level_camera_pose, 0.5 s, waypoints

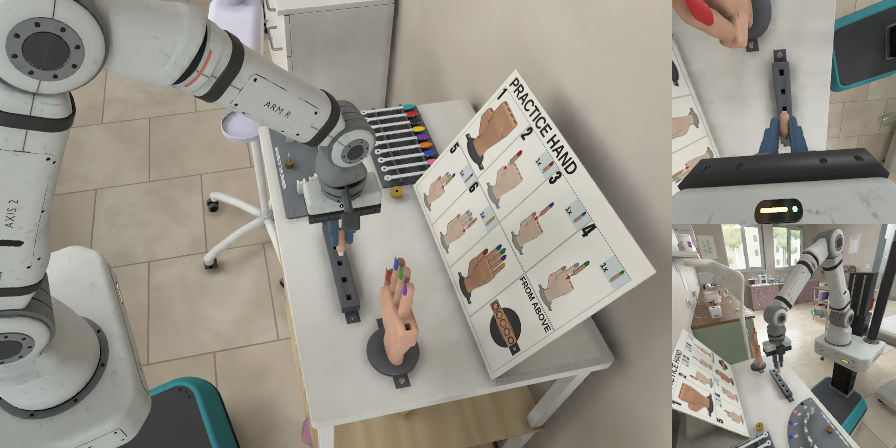R 14 711 541, 1 100 0, -98 1 -21, 13. Camera 817, 1 78 62, 100 -1 0
R504678385501600500402501479013

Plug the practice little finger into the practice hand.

R513651347501600500402501480001
